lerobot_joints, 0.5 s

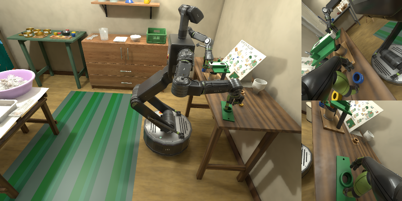R joints 101 106 -103 118 109 -59 -38, 327 -402 848, 0 0 -100, 71 70 0, 64, tips 15 7 125, 23 86 125, 7 87 125, -10 40 66, -21 39 60. L joints 92 77 -97 133 111 -57 -42, 296 187 849, 0 0 -100, 1 100 0, 49, tips 15 -15 124, 23 -79 125, 6 -79 125, -10 -40 66, -21 -39 60. Torso joints 307. Base. Camera -157 -1244 1476, -2 80 -60, 100 5 3
{"right_j1.pos": 101.2, "right_j2.pos": 105.9, "right_j3.pos": -103.0, "right_j4.pos": 118.0, "right_j5.pos": 108.5, "right_j6.pos": -59.1, "right_j7.pos": -38.5, "right_grip.pos": 67, "right_thumb_x.pos": 14.7, "right_thumb_y.pos": 7.3, "right_thumb_z.pos": 124.7, "right_index_x.pos": 23.5, "right_index_y.pos": 86.1, "right_index_z.pos": 125.4, "right_middle_x.pos": 6.6, "right_middle_y.pos": 86.6, "right_middle_z.pos": 125.1, "right_ring_x.pos": -9.7, "right_ring_y.pos": 40.5, "right_ring_z.pos": 65.9, "right_little_x.pos": -21.5, "right_little_y.pos": 38.9, "right_little_z.pos": 59.7, "left_j1.pos": 91.7, "left_j2.pos": 76.6, "left_j3.pos": -96.5, "left_j4.pos": 132.7, "left_j5.pos": 110.7, "left_j6.pos": -56.6, "left_j7.pos": -42.2, "left_grip.pos": 51, "left_thumb_x.pos": 15.1, "left_thumb_y.pos": -14.6, "left_thumb_z.pos": 124.3, "left_index_x.pos": 23.5, "left_index_y.pos": -79.0, "left_index_z.pos": 125.2, "left_middle_x.pos": 5.8, "left_middle_y.pos": -78.9, "left_middle_z.pos": 125.2, "left_ring_x.pos": -9.6, "left_ring_y.pos": -40.1, "left_ring_z.pos": 66.4, "left_little_x.pos": -21.1, "left_little_y.pos": -39.0, "left_little_z.pos": 59.9, "t1.pos": 307.2, "forward.pos": 0.0, "left.pos": 0.0, "turn_left.pos": 0.0}

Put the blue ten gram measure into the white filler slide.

{"right_j1.pos": 101.2, "right_j2.pos": 105.9, "right_j3.pos": -103.0, "right_j4.pos": 118.0, "right_j5.pos": 108.5, "right_j6.pos": -59.1, "right_j7.pos": -38.5, "right_grip.pos": 67, "right_thumb_x.pos": 14.7, "right_thumb_y.pos": 7.4, "right_thumb_z.pos": 124.5, "right_index_x.pos": 24.1, "right_index_y.pos": 86.0, "right_index_z.pos": 125.5, "right_middle_x.pos": 6.6, "right_middle_y.pos": 86.7, "right_middle_z.pos": 125.1, "right_ring_x.pos": -9.7, "right_ring_y.pos": 40.6, "right_ring_z.pos": 65.4, "right_little_x.pos": -21.1, "right_little_y.pos": 39.0, "right_little_z.pos": 59.2, "left_j1.pos": 87.4, "left_j2.pos": 76.1, "left_j3.pos": -98.6, "left_j4.pos": 132.2, "left_j5.pos": 106.4, "left_j6.pos": -52.5, "left_j7.pos": -43.8, "left_grip.pos": 40, "left_thumb_x.pos": 15.1, "left_thumb_y.pos": -21.2, "left_thumb_z.pos": 124.3, "left_index_x.pos": 23.5, "left_index_y.pos": -74.0, "left_index_z.pos": 125.2, "left_middle_x.pos": 5.8, "left_middle_y.pos": -73.9, "left_middle_z.pos": 125.2, "left_ring_x.pos": -9.6, "left_ring_y.pos": -40.1, "left_ring_z.pos": 65.4, "left_little_x.pos": -20.6, "left_little_y.pos": -38.9, "left_little_z.pos": 59.2, "t1.pos": 307.2, "forward.pos": 0.0, "left.pos": 0.1, "turn_left.pos": 0.0}
